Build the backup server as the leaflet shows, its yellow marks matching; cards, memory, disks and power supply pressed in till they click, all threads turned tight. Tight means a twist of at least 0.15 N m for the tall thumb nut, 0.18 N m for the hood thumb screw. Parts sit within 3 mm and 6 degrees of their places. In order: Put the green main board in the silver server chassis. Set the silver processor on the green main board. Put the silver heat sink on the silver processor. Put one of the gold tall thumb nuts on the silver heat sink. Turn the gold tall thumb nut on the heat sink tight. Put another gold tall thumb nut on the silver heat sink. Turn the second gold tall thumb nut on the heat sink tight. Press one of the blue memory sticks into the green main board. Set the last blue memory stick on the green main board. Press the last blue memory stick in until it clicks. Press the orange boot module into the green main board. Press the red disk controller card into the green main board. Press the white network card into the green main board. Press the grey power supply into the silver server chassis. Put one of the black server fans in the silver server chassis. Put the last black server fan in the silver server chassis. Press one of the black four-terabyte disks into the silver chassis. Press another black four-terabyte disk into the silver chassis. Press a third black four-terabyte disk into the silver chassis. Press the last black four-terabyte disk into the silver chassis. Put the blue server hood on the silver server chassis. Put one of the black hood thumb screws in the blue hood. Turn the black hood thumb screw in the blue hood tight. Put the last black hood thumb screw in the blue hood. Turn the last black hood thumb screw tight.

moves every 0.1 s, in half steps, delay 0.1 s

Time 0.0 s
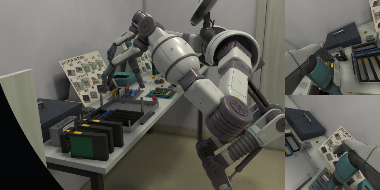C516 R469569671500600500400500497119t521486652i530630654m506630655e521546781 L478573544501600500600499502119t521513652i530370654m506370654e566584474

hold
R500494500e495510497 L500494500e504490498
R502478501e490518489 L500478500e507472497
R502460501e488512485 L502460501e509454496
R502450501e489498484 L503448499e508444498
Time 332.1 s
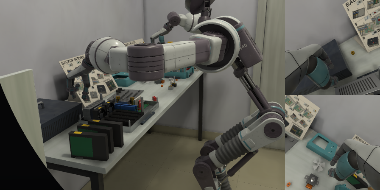C516 R524574781501600500408501538002t521542653i524574655m509554593e659543787 L418598595496600502595504470017t521468653i523416655m509445592e500538484

hold
hold
hold
hold
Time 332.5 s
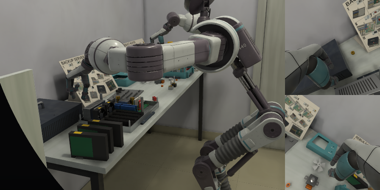C516 R523574781501600499408501538002t521542653i524574655m509554593e659543787 L418598595496600501595504470017t521468653i523416655m509445592e500538484

hold
Rt500495501i499508501m500501502
Rt500472503i498534500m499509519
Rt500443496i498562489m497543544
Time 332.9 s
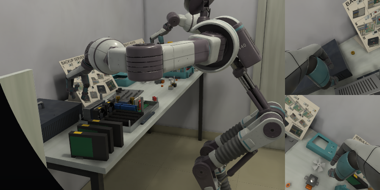C516 R523575781501600499408501538007t521539654i523579656m509555594e659543787 L418598595496600501595504470017t521468653i523416655m509445592e500538484

Rt500427481i501566481m495584541
Rt500444478i508549479m499589520
Rt500466479i508524486m501559498
Ri506512491m502525494
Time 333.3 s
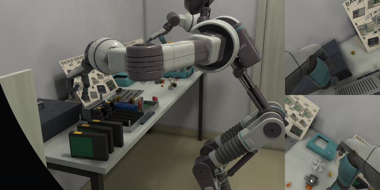C516 R523575781501600499408501538119t521464638i526651637m505641640e659543787 L418598595496600501595504470017t521468653i523416655m509445592e500538484

Ri502506495m500513494
Rt500499498
Ri500500501m500501500
R501502510500496500500t500504503i500495505m500495505 L506492490
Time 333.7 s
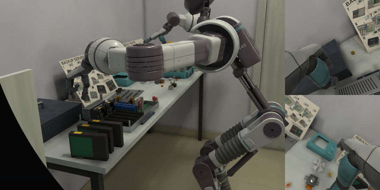C516 R523575781501600499408501538119t521456630i530659631m506660632e659543787 L418598595496600501595504470017t521468653i523416655m509445592e500538484

R501506522500488500500t500507507i500492508 L515478476500502500500
R503512537500478500500t500510510i500494506m500495505 L525460459499504497500
R504516550500472500500t501505505i500494505m500495504 L537446445499506497500
R504520561500466500500t500504503i500496503m500495504 L543438435498508496500
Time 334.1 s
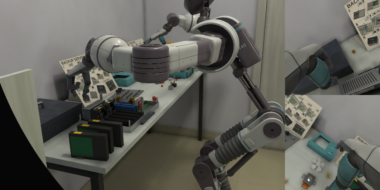C516 R523576786501600500404501528119t521464638i530652638m506653639e660543787 L421592589497600501595503468017t521468653i523416655m509445592e505538480

R504520566499464502500t500502501i500496502m500499500 L546436427498508496500m500501501
R502520568499462502500t500498498i500499501m500500501 L542440432499506494500
R502522568500462500500t500500501m500500501 L538448439499506494500
R501522569500462500500t500503502i500497502m500498501 L529458454
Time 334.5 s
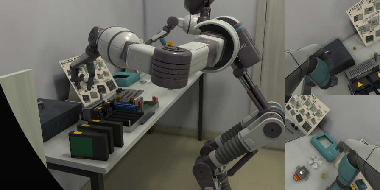C516 R524580800501600499400501501119t521464639i530649641m506651641e661544787 L431580575499600501593501464017t521468653i523416655m509446593e520540471

R501522569500464500500t500499499i500499500m500499500 L518470467499504497500
R504522569502464501500t500501500i500500499 L510482480499502497500
R502524568502462501500t500504502i500497501m500498501
R504524569500462500500t500512507i500492504m500495502
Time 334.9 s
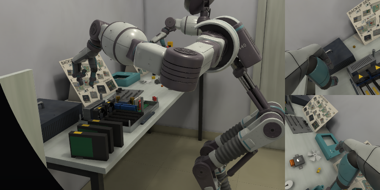C516 R525585814500600499403500474119t522465639i530648641m506649641e656542789 L434574569500600500592500462017t521468653i523416655m509446593e527541468

R502524568501462498500t500514507i500490505m500494502 L499500502
R502524568501464498500t500494496i500504498m500502499
R501522567501464498500t500491495i500508496e433478517 Le500502500
R501520569501462498500t500491495e428478514
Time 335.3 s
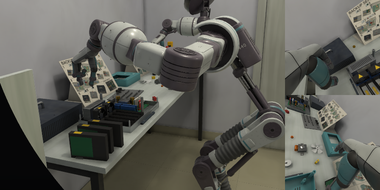C516 R526590828500600499414500449119t522472643i530643643m506646642e645539792 L434574569501600500592500462017t521468653i523416655m509446593e527541468

R501518569503462499500e418480515
R502522568501462498500e410484512
R501522567501462498500e402486509
R501520562504466498500e403490508
